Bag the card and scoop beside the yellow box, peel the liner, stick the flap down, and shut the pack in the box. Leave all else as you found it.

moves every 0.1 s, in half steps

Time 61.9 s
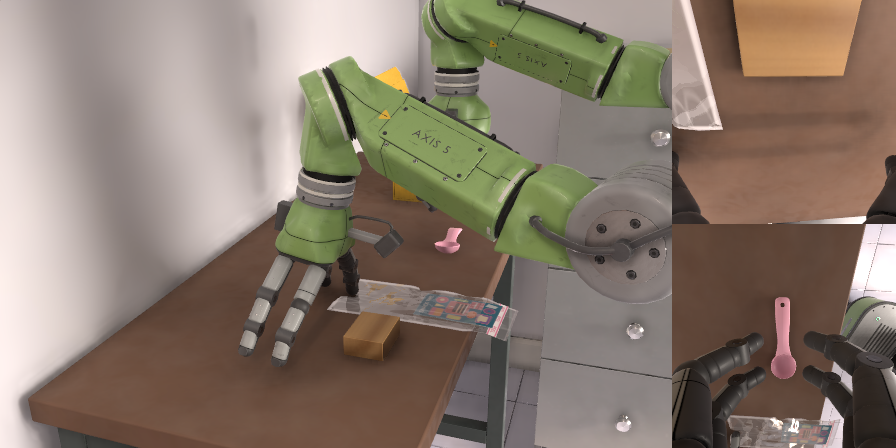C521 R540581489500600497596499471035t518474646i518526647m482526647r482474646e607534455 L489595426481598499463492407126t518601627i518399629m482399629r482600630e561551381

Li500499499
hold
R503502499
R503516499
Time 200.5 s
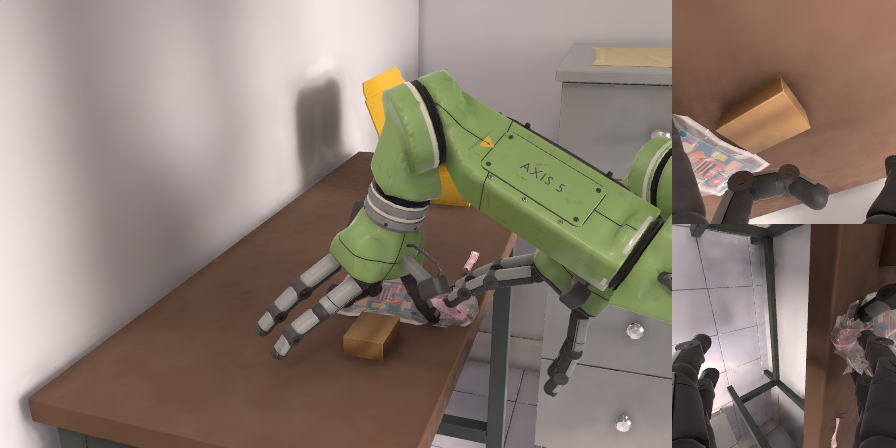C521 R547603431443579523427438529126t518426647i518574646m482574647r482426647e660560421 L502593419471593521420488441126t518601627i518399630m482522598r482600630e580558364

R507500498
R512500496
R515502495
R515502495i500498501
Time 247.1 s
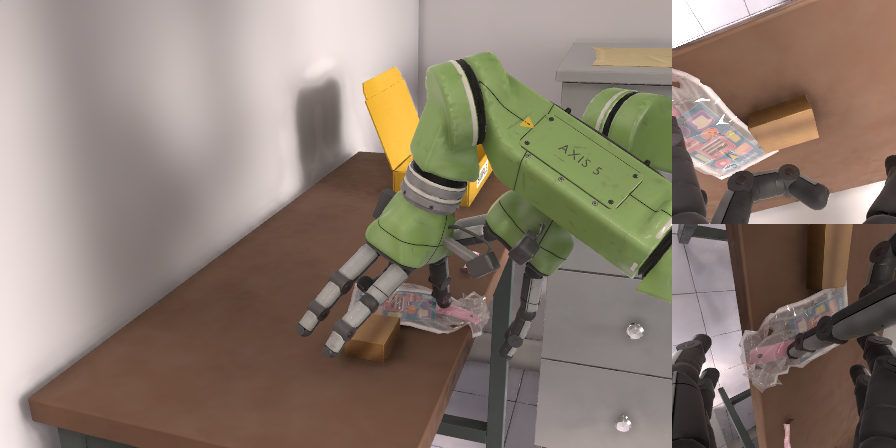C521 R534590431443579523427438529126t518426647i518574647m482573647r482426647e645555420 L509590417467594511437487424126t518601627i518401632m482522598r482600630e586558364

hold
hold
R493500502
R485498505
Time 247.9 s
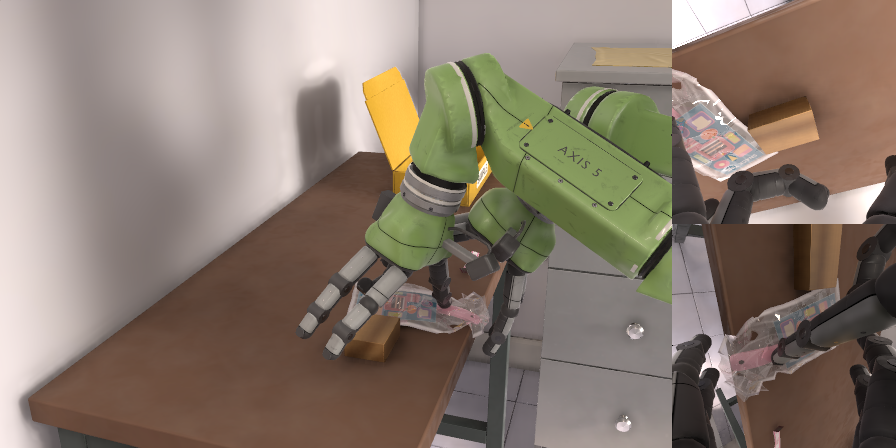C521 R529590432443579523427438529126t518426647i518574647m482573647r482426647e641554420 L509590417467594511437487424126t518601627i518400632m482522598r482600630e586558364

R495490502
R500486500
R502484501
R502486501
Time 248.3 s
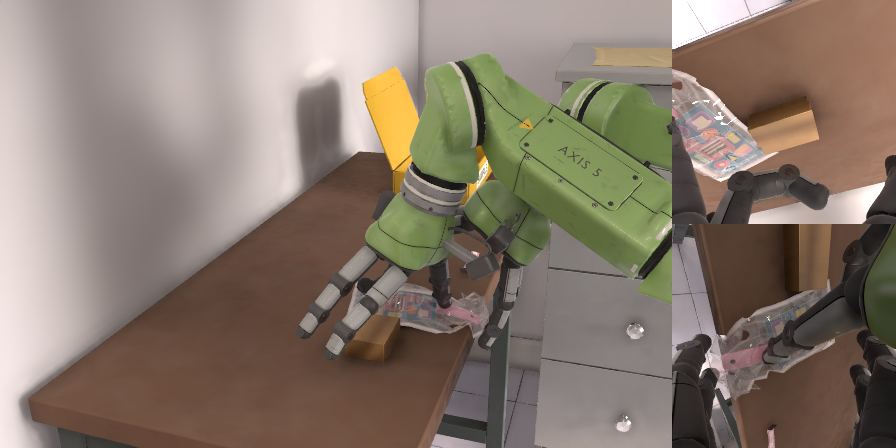C521 R528588433443579523427438529126t518426647i518574647m482573647r482426647e640553420 L509590417467594511437487424126t518601627i518400632m482522598r482600630e586558364

R502488501
R503488499
R503488499
R503488499
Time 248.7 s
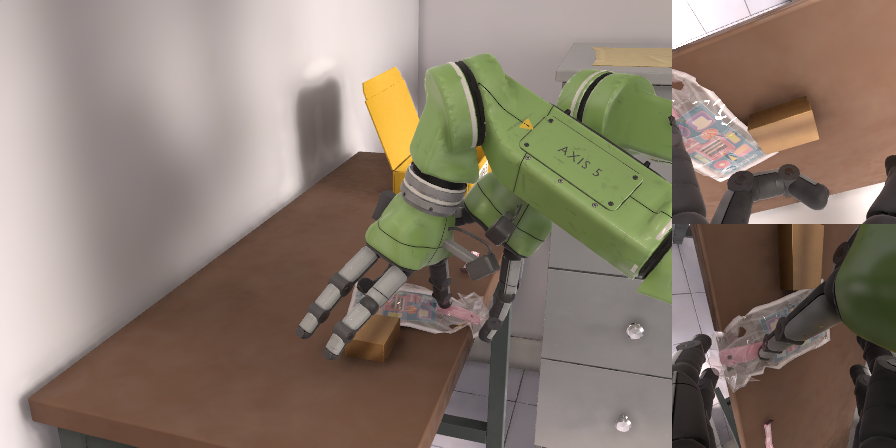C521 R528586433443579523427438529126t518426647i518574647m482573647r482426647e640552420 L509590417467594511437487424126t518601627i518400632m482522598r482600630e586558364

hold
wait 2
R502498501
hold
hold
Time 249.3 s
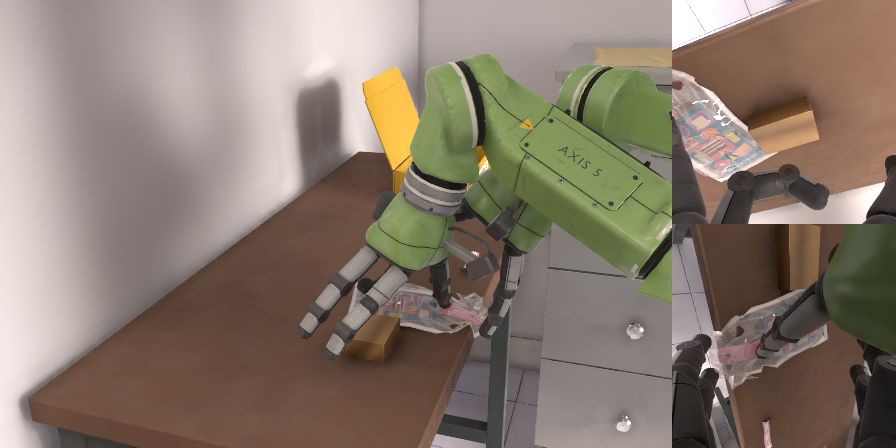C521 R528585433443579523427438529126t518426647i518574647m482573647r482426647e640552420 L509590417467594511437487424126t518601627i518400631m482522598r482600630e586558363

hold
hold
R510504497
R517510495
R516518497
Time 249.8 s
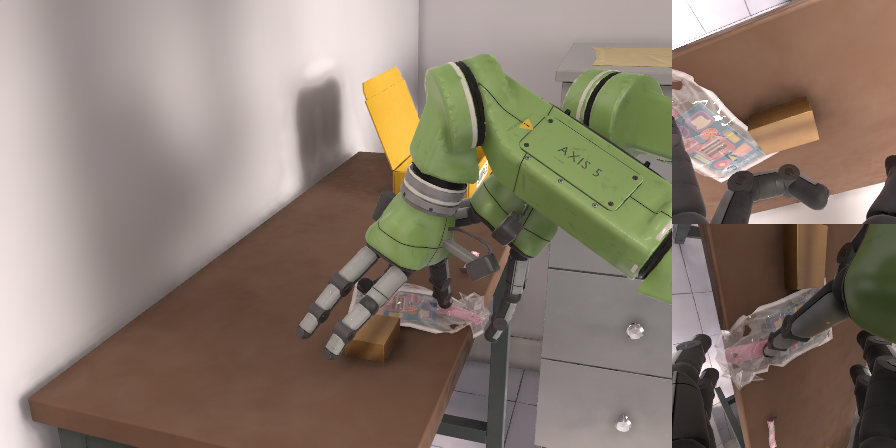C521 R530586432443579523427438529126t518426647i518574647m482573647r482426647e641553420 L509590417467594511436487424126t518601627i518400631m482522598r482600630e586558363

R509522499
R506528502
R503530503
R501524504
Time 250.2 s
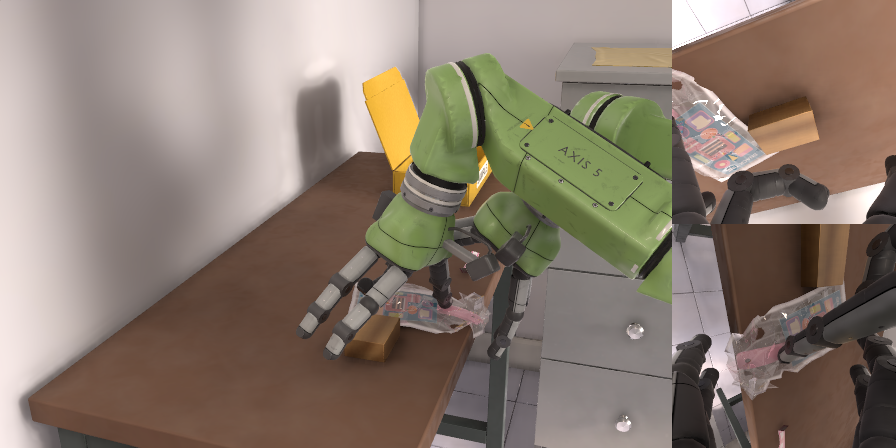C521 R531592432443579523427438529126t518426647i518574647m482573647r482426647e643555420 L509590417467594511437487424126t518601627i518400631m482522598r482600630e586558364

R494516504
R489506507
R485500507
R487496506
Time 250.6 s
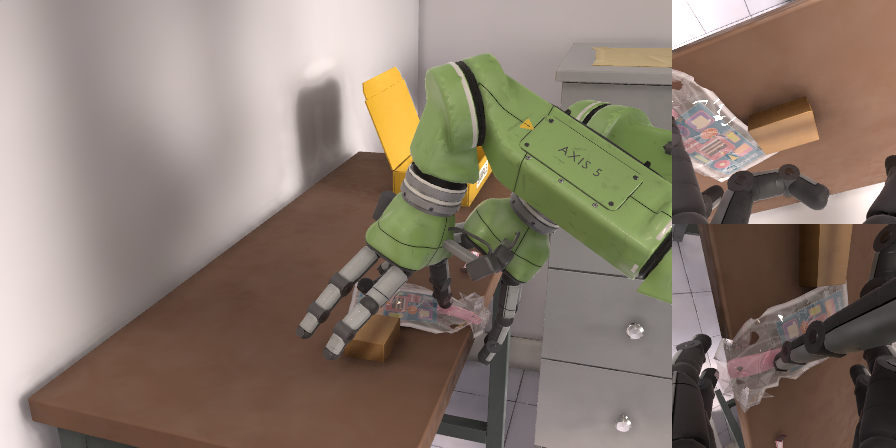C521 R528594434443579523427438529126t518426647i518574647m482573647r482426647e641555421 L509590417467594511437487424126t518601627i518400631m482522598r482600630e586558363

R492492504
R497488501
R502486501
R503486499
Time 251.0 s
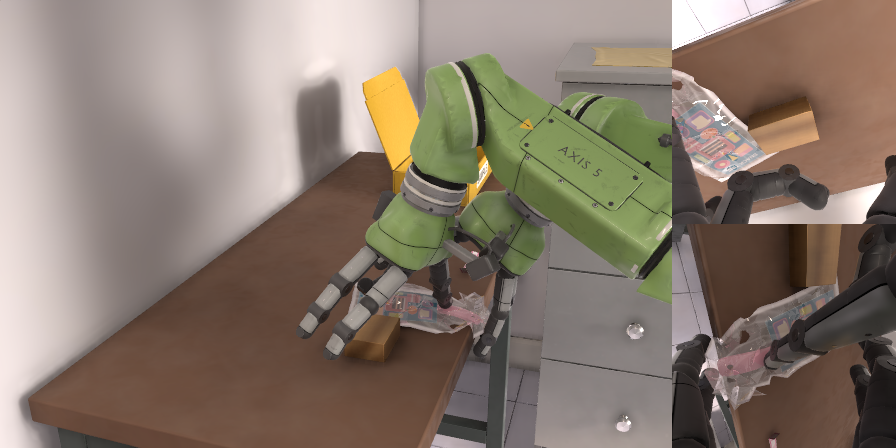C521 R527592434443579523427438529126t518426647i518574647m482573647r482426647e639554421 L509590417467594511437487424126t518601627i518400631m482522598r482600630e586558363

R502486501
R502486501
R502484501
R501486498
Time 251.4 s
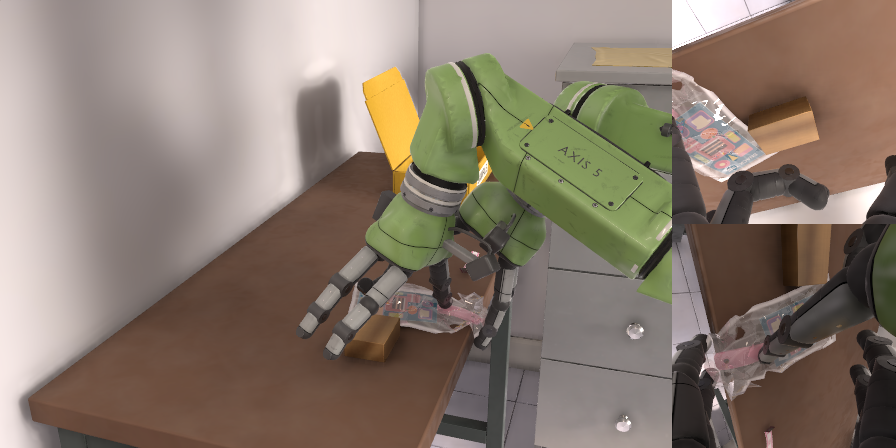C521 R527589434443579523427438529126t518426647i518574647m482573647r482426647e639553421 L509590417467594511437487424126t518601627i518400631m482522598r482600630e586558363

R501486496
R501488496
R500490494
R500490494
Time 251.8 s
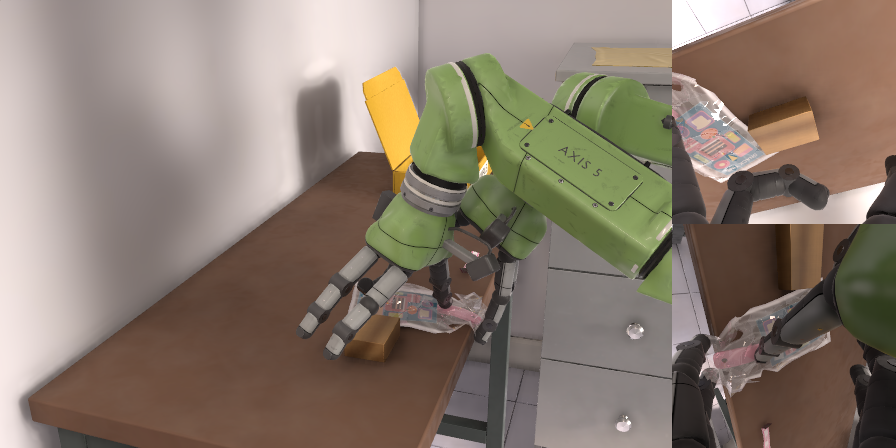C521 R527587433443579523427438529126t518426647i518574647m482573647r482426647e639552421 L509590417467594511437487424126t518601627i518400631m482522598r482600630e586558363

R499488496
hold
hold
R503498499
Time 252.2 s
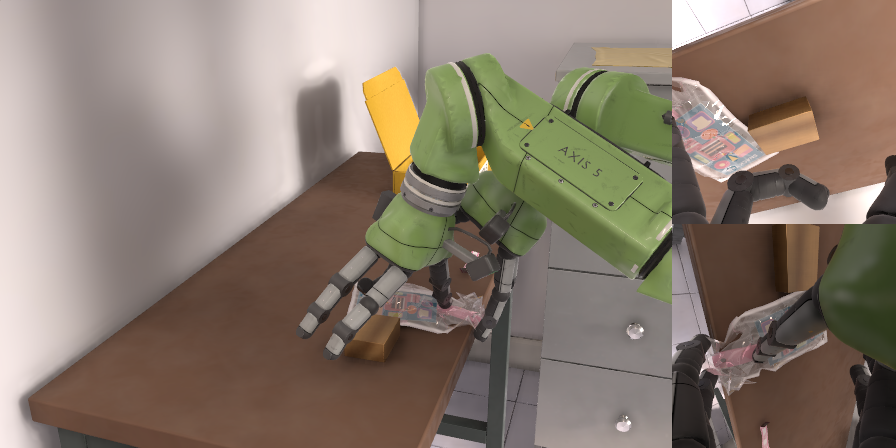C521 R527586433443579523427438529126t518426647i518574647m482573647r482426647e638552420 L509590417467594511437487424126t518601627i518400631m482522598r482600630e586558364

hold
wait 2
R511502498
R518504496
R524506493
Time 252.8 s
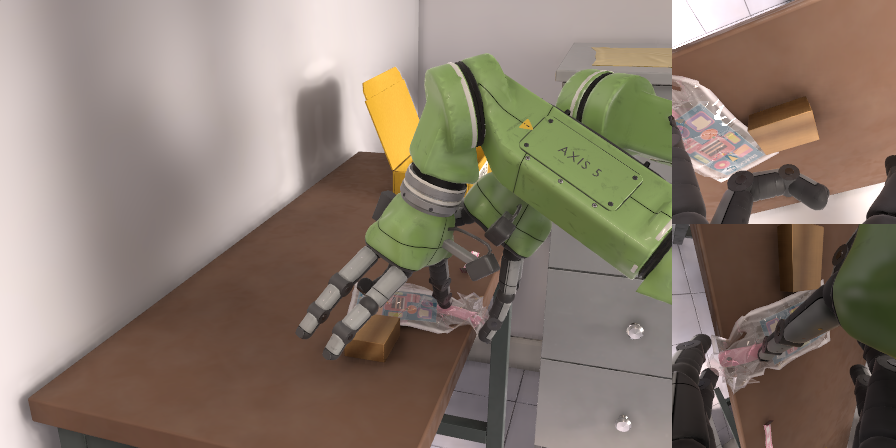C521 R529586432443579523427438529126t518426647i518574647m482573647r482426647e640552420 L509590417467594511437487424126t518601627i518400631m482522598r482600630e586558363

R524504492499496502500
R525502490497484509500
R526498488495472515500
R527496488493466519500
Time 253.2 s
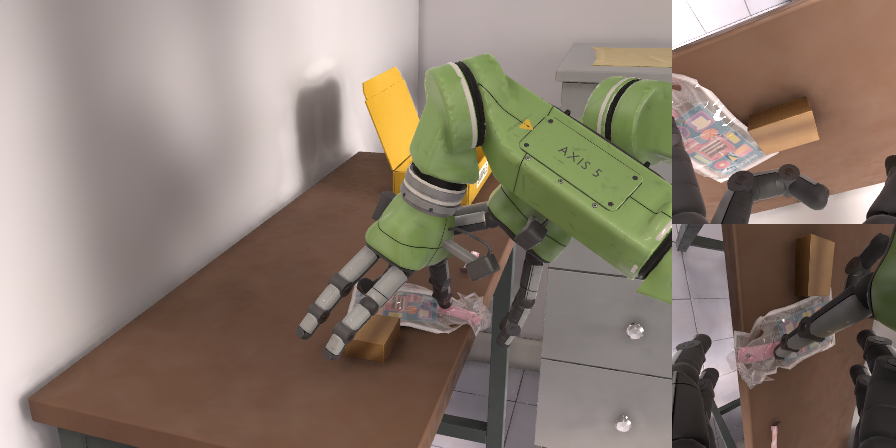C521 R533586430436576515428435522126t518426647i518574647m482573647r482426647e648555421 L509590417467594511437487424126t518601627i518400631m482522598r482600630e586558363

R528494487491464518500
R526494486491466518500
R524494485493466519500
R524496485493466519500
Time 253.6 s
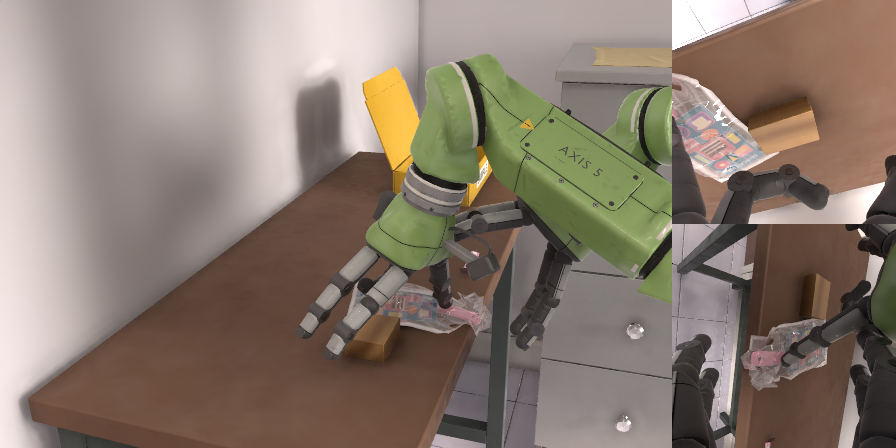C521 R538585426426567494433426509126t518426647i518574647m482573647r482426647e660559423 L509590417467594511437487424126t518601627i518400631m482522598r482600630e586558364

R524496485493464519500
R524496485493464519500
R521494484493464521500
R518498485493464521500i500502499
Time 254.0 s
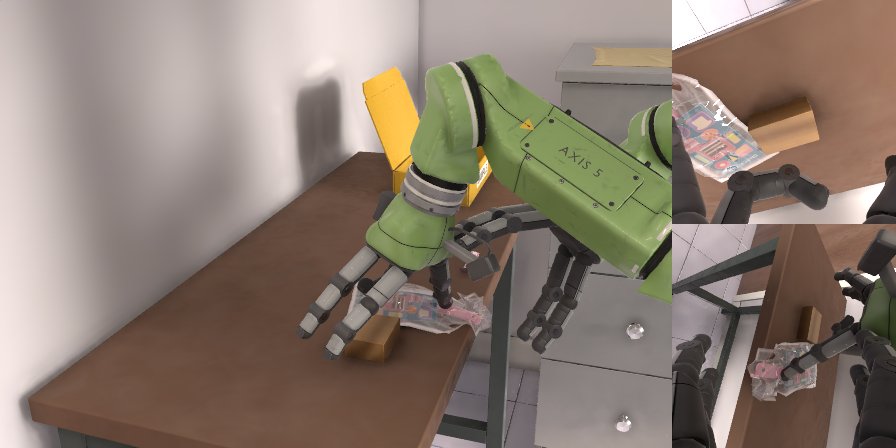C521 R543584422422555471443418497126t518426647i518573647m482573647r482426647e666561423 L509590417467594511436487424126t518601627i518400631m482522598r482600630e586558363

R513502488493464519500
R508504490493464519500
R505504491491464518500
R505504493491466518500
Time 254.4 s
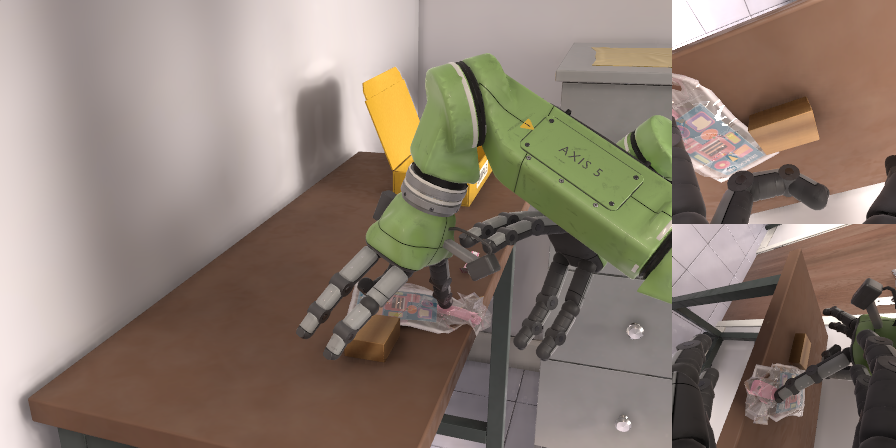C521 R545585420425543449457411488126t518426647i518574647m482573647r482426647e663564424 L509590417467594511437487424126t518601627i518400631m482522598r482600630e586558364

R503504492493466519500
R503506492493464519500
R503506492493464519500
R503504492491464518500
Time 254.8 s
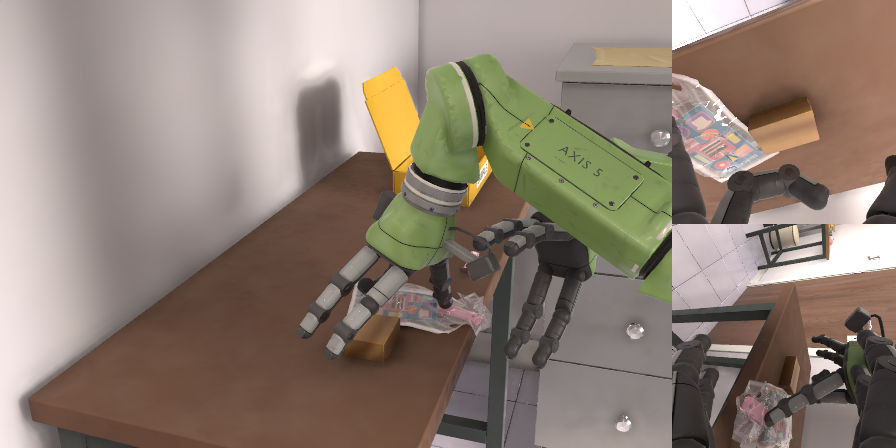C521 R545585418435530430473405484126t518426647i518574647m482573647r482426647e655565429 L509590417467594511437487424126t518601627i518400631m482522598r482600630e586558364

R501506490491466518500
R501506490493466519500
R501506492494468517500
R502502494497478509500
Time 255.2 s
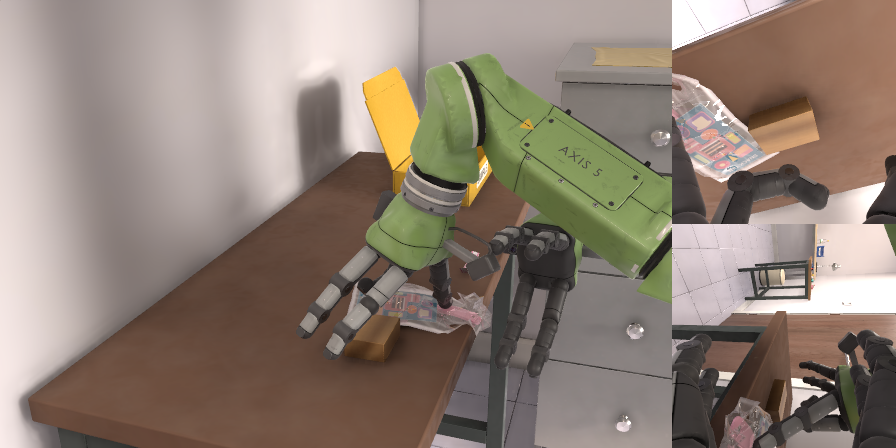C521 R546586415451518415490402485126t518426647i518574647m482573647r482426647e644564435 L509590417467594511437487424126t518601627i518400631m482522598r482600630e586558363

R501500498499492504500
R503498499
hold
Ri500500499m500502498
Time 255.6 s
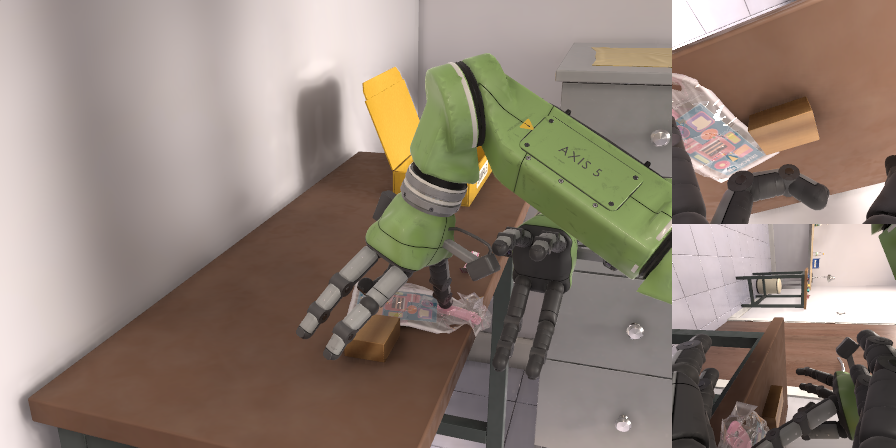C521 R546586415454517413492401485126t518426647i518574647m482573647r482426647e643564436 L509590417467594511437487424126t518601627i518400631m482522598r482600630e586558363

Ri500497501m500499500
Ri500490504m500489504
Ri500490504m500490504
Ri500489503m500489503
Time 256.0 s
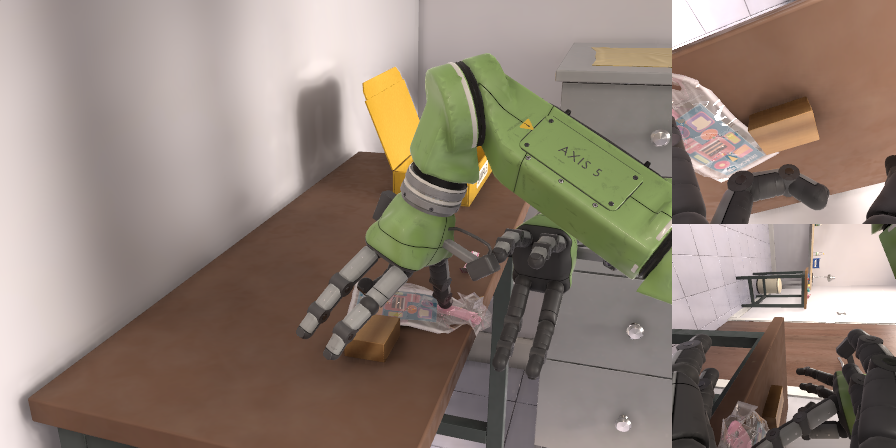C521 R546586415454517413492401485124t518426647i518565650m482565650r482426647e643564436 L509590417467594511437487424126t518601627i518400631m482522598r482600630e586558363

Ri500489503m500489503
Ri500489502m500489502
Ri500489502m500489502
Ri500489502m500489502
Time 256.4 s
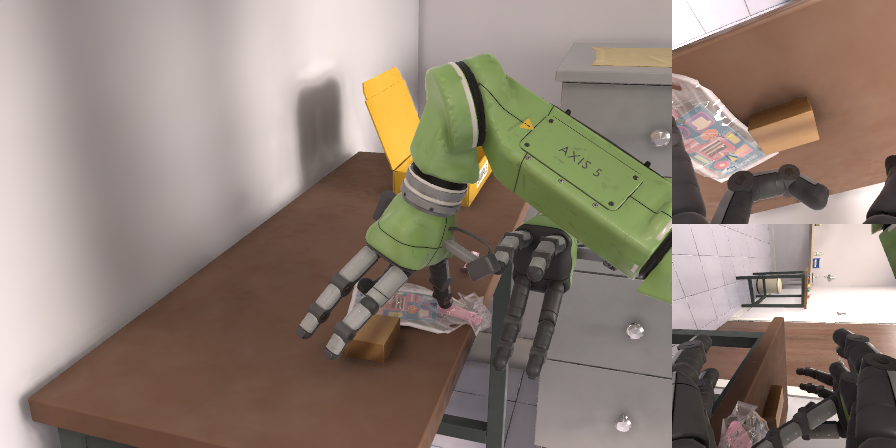C521 R546586415454517413492401485112t518426647i518554652m482554652r482426647e643564436 L509590417467594511437487424126t518601627i518400631m482522598r482600630e586558363

Ri500489501m500489501
Ri500489501m500489501
Ri500489500m500489500
Ri500489500m500489500
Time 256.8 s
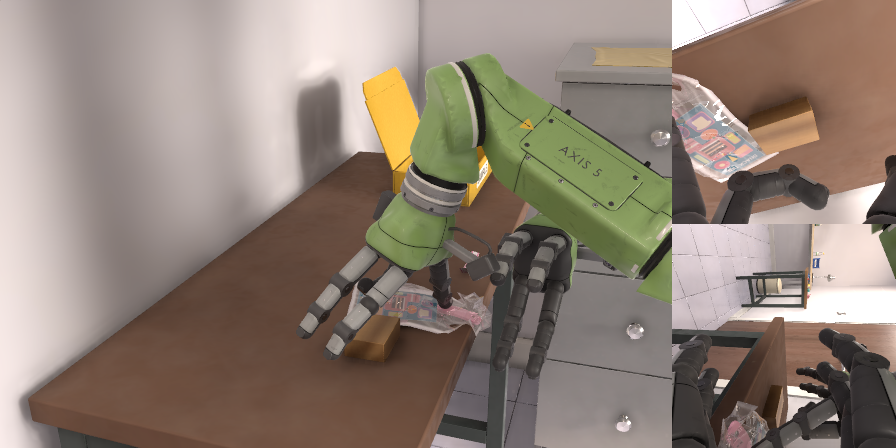C521 R546586415454517413492401485099t518426647i518541653m482541653r482426647e643564436 L509590417467594511437487424126t518601627i518400631m482522598r482600630e586558363

Ri500489500m500489500
Ri500489499m500489499
Ri500490499m500490499
R501500496i500493499m500493499
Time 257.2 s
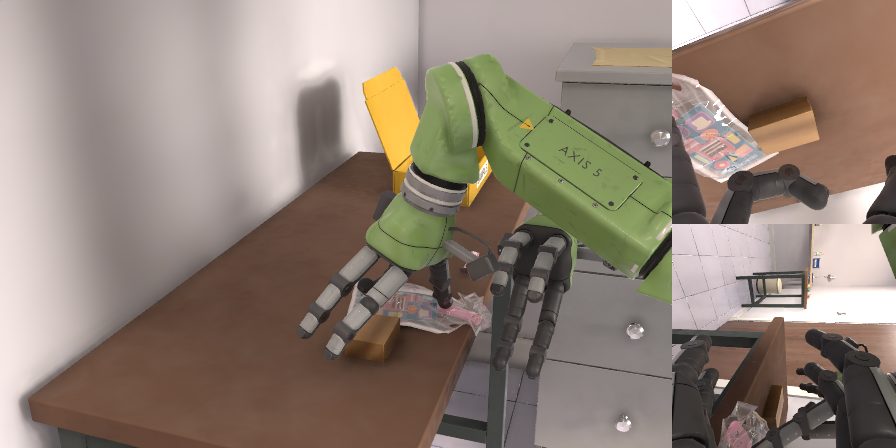C521 R546586415454517413492401485085t518426647i518527652m482527653r482426647e643564436 L509590417467594511437487424126t518601627i518400631m482522598r482600630e586558363

Ri500494499m500494499
Ri500496499m500496499
Ri500497499m500497499
Ri500498499m500498499
R497498501500498500500i500498499m500498499
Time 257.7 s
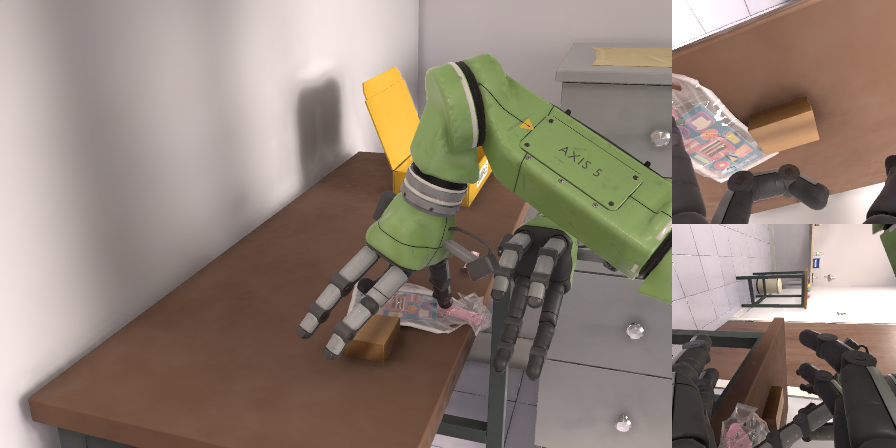C521 R546587415454517413492401485080t518426647i518522651m482522651r482426647e643564435 L509590417467594511437487424126t518601627i518400631m482522598r482600630e586558363

R490498505500494500500i500498499m500498499
R482498509500492500500i500498499m500498499
R482498509500494500500i500498499m500498499
R485496507500496500500i500498499m500498499
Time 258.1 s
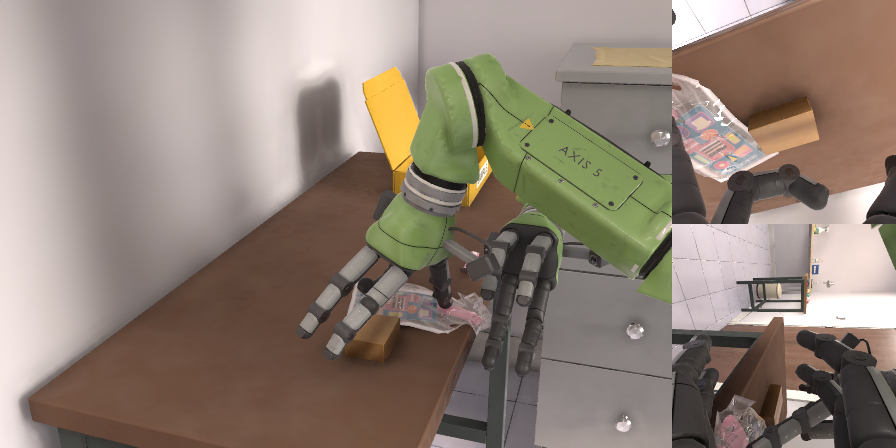C521 R543586416458517411493401485078t518426647i518519650m482520650r482426647e637562438 L509590417467594511437487424126t518601627i518400631m482522598r482600630e586558363

R490496505i500498499m500498499
R492494504i500498499m500498499
R495496502i500498499m500498499
R497494501i500498499m500498499
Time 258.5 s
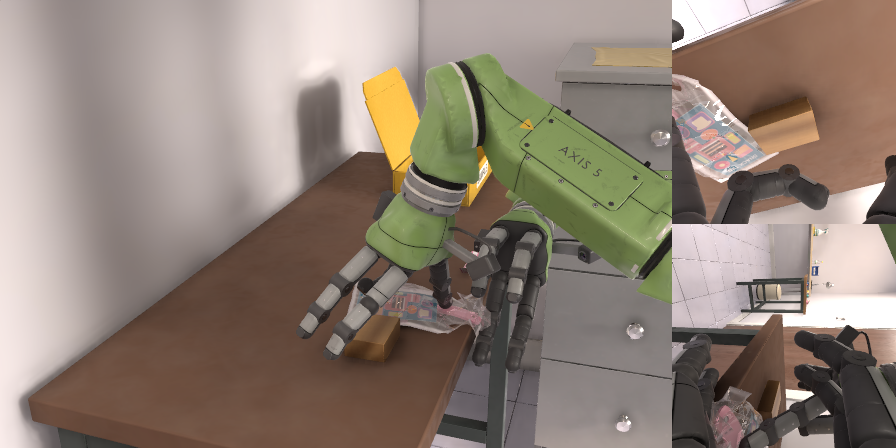C521 R540586417459517410493401485076t518426647i518517649m482517649r482426647e634560440 L509590417467594511437487424126t518601627i518400631m482522598r482600630e586558363

R500492500i500498499m500498499
R501490498i500498498m500498498
R503488499
R503488499
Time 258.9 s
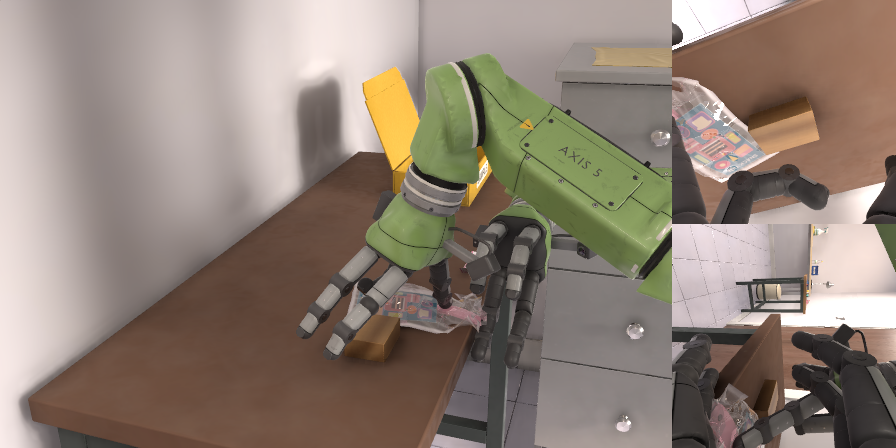C521 R540584417459517410493401485073t518426647i518515647m482515647r482426647e634560439 L509590417467594511437487424126t518601627i518400631m482522598r482600630e586558363

R503488499
R503488499
R504490499
R504490499
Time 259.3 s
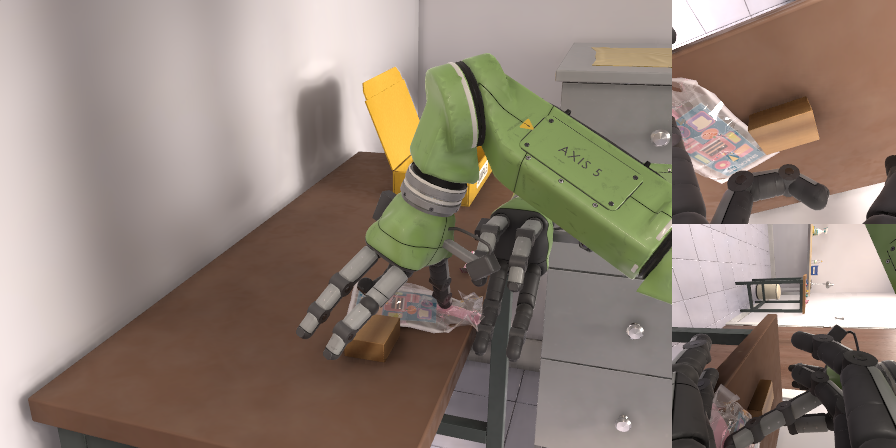C521 R541582417459517411493401485073t518426647i518515647m482515647r482426647e635560439 L509590417467594511437487424126t518601627i518400631m482522598r482600630e586558363

R504490499
R503490497
R503490497
R503490499
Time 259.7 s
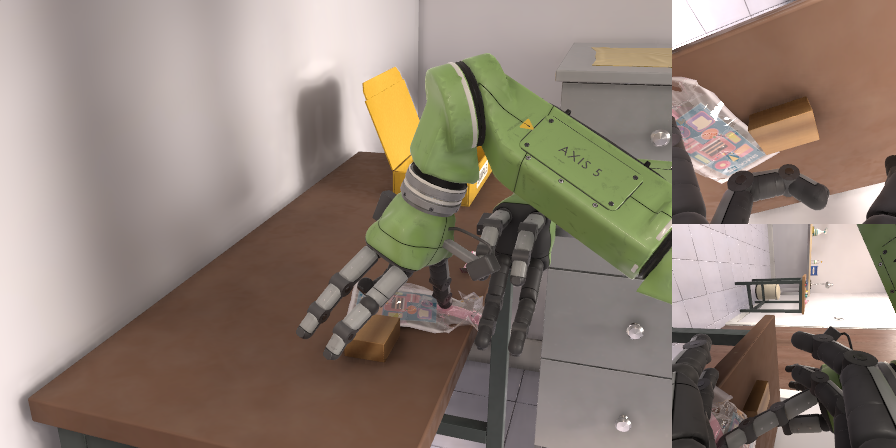C521 R541580417459517411493401485073t518426647i518515647m482515647r482426647e636560439 L509590417467594511437487424126t518601627i518400631m482522598r482600630e586558363

hold
hold
hold
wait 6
R509502503497500501500
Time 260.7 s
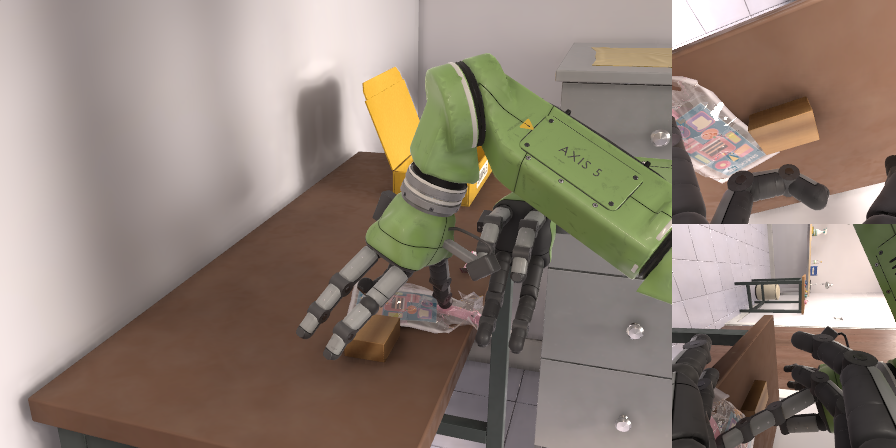C521 R541579417459517410493401485073t518426647i518515647m482515647r482426647e636560439 L509590417467594511437487424126t518601627i518400631m482522598r482600630e586558363

R514504507495500502500
R516508508494500504500
R513512507495500502500
R508518503
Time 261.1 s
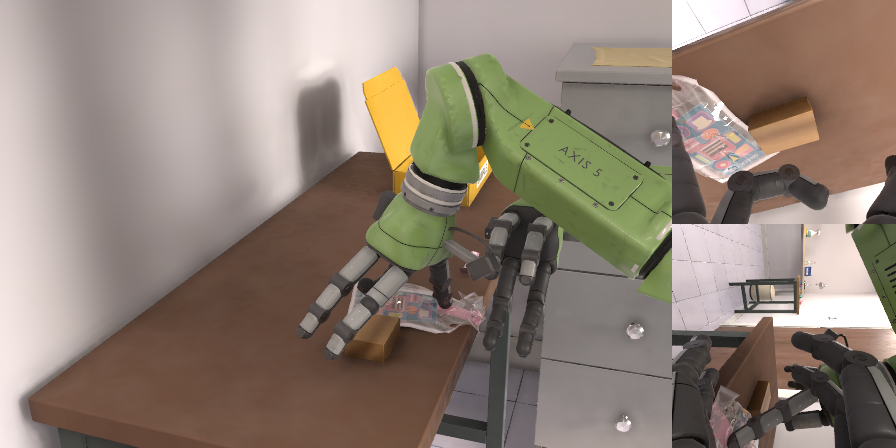C521 R544582418458512410494401489073t518426647i518515647m482515647r482426647e637561439 L509590417467594511437487424126t518601627i518400631m482522598r482600630e586558363

R504522501
R501526498
R500524500
R496514501 L505502498
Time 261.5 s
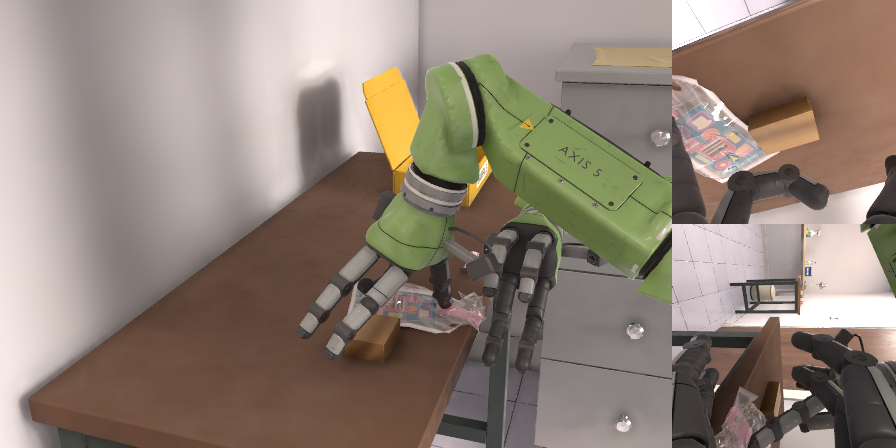C521 R544586418458512410495401489073t518426647i518515647m482515647r482426647e636562440 L509590417467594511437487424126t518601627i518400631m482522598r482600630e586558363

R492506504 L510502497
R490500505 L512502496
R490500505 L512502496
L512502496
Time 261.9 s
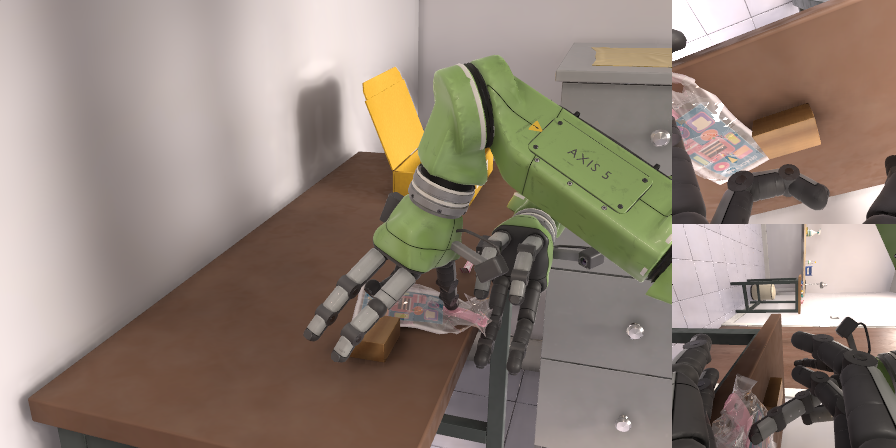C521 R541587420458512410495401489073t518426647i518515647m482515647r482426647e634561441 L511591416467594511437487424126t518601627i518400631m482522598r482600630e587558363

L510500495
L508500496
hold
hold
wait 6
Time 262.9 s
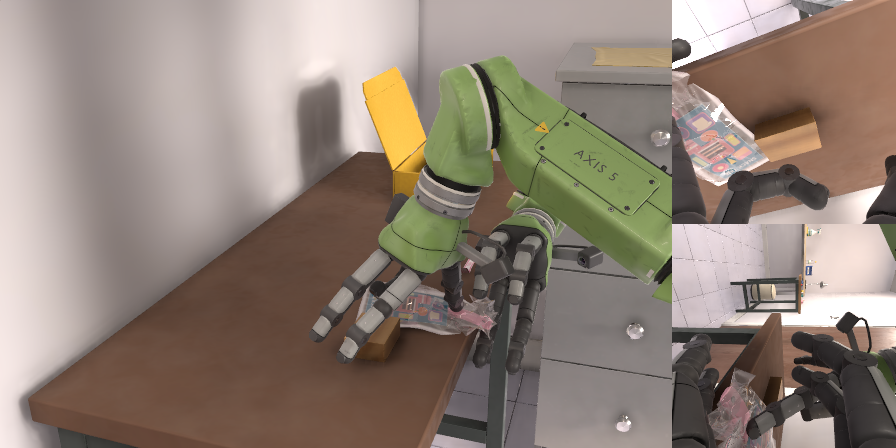C521 R541587420458512410494401489073t518426647i518515647m482515647r482426647e634561441 L512591416467594511437487424126t518601627i518400631m482522598r482600630e588558362

hold
R503492499
R503488499
R508488496
R512490496
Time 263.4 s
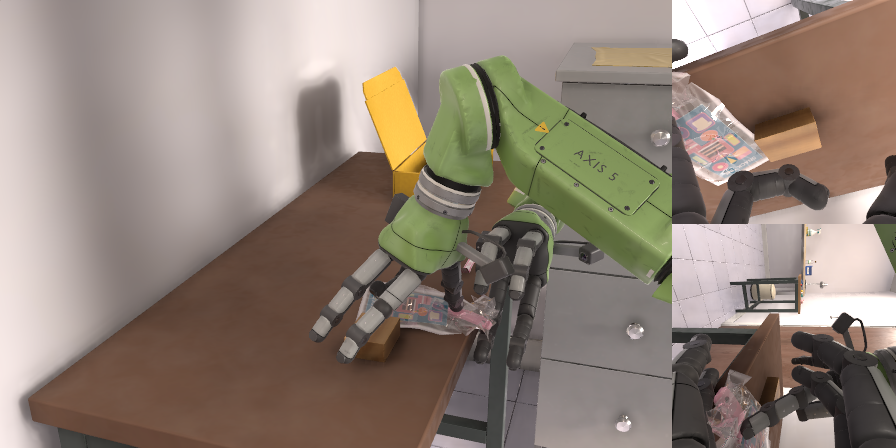C521 R542586419458512410494401489073t518426647i518515647m482515647r482426647e635561441 L512591416467594511437487424126t518601627i518400631m482522598r482600630e588558362

R517494493
R517496493
R517496493
R517492493499498502500
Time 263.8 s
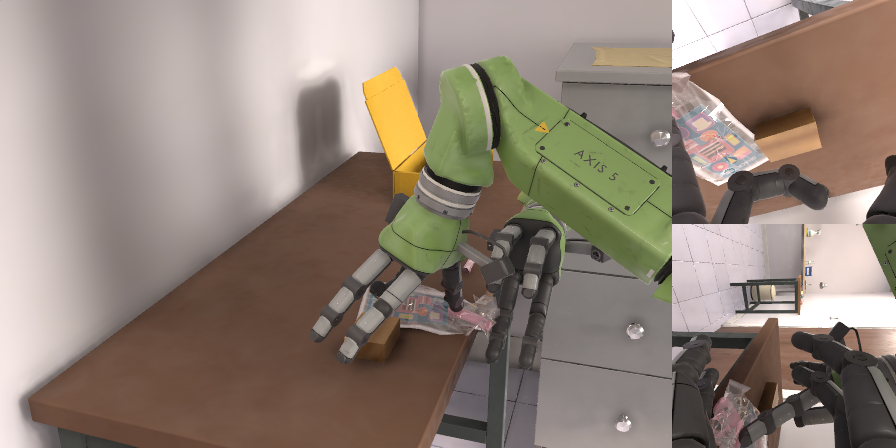C521 R545585418458513410494401489073t518426647i518515647m482515647r482426647e638562439 L512591416467594511437487424126t518601627i518400631m482522598r482600630e588558362

R515488493
R513486494
R512484496
R512484496
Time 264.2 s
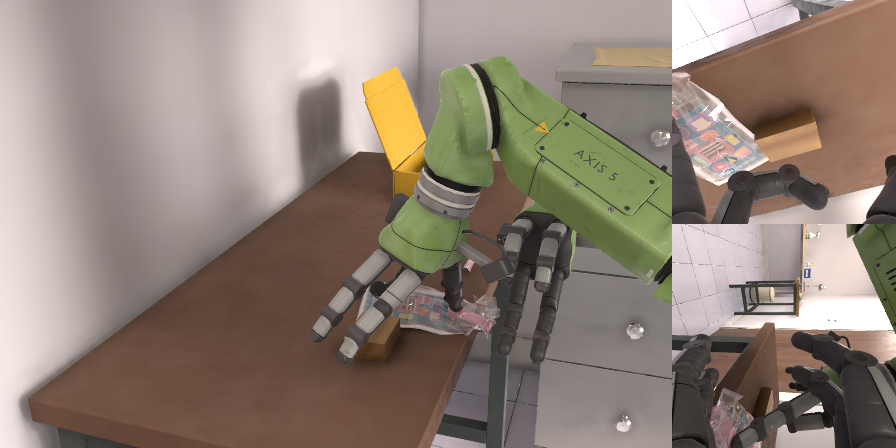C521 R548582417459512410495401489073t518426647i518515647m482515647r482426647e641563438 L512591416467594511437487424126t518601627i518400631m482522598r482600630e588558362

hold
R503494499500500500500
hold
hold
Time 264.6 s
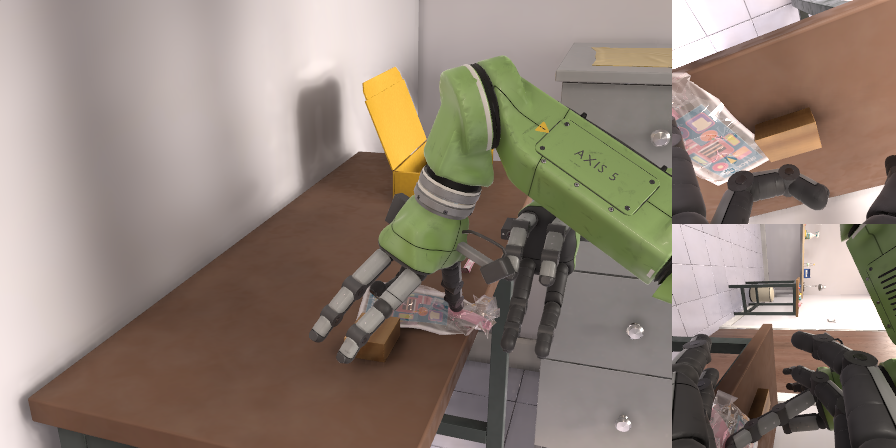C521 R548581417459512410495401489073t518426647i518515647m482515647r482426647e642563437 L512591416467594511437487424126t518601627i518400631m482522598r482600630e588558362

R503500499
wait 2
R502490501
R501478503
R501472504
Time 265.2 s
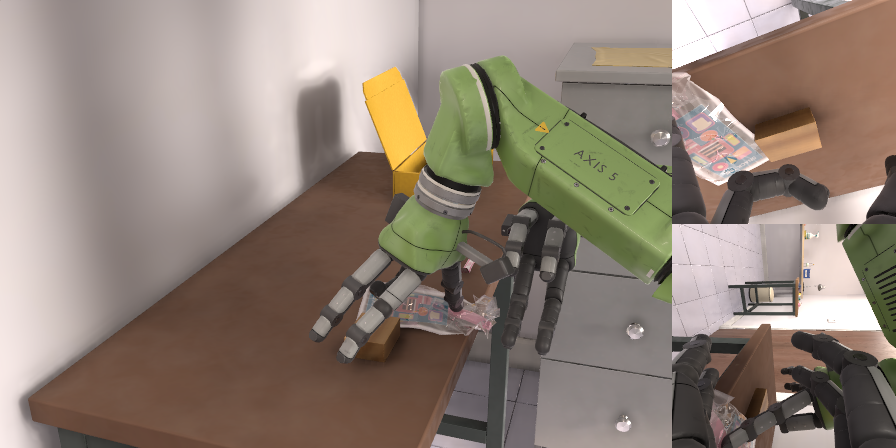C521 R548579417459512410495401489073t518426647i518515647m482515647r482426647e642562437 L512591416467594511437487424126t518601627i518400631m482522598r482600630e588558362

R501470504
R499474504
R494480504
R490486505
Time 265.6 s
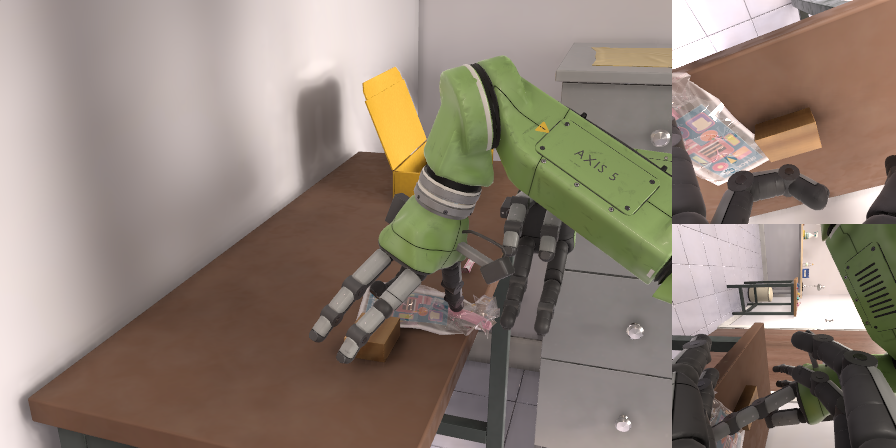C521 R548574418459512410495401489073t518426647i518515647m482515647r482426647e641561438 L512591416467594511437487424126t518601627i518400631m482522598r482600630e588558362

R485490505
R485496505
R485496507
R485500505
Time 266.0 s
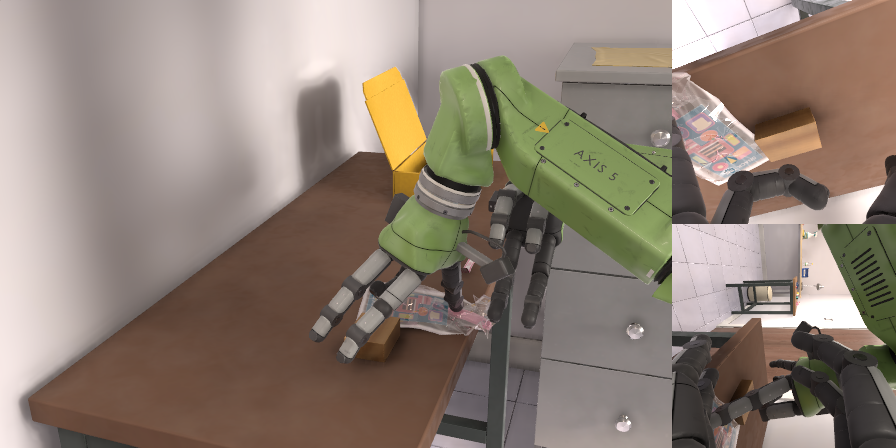C521 R544573419459512410495401489073t518426647i518515647m482515647r482426647e638560439 L512591416467594511437487424126t518601627i518400631m482522598r482600630e588558362

R488500504
R490502503
R490504503
R492506504
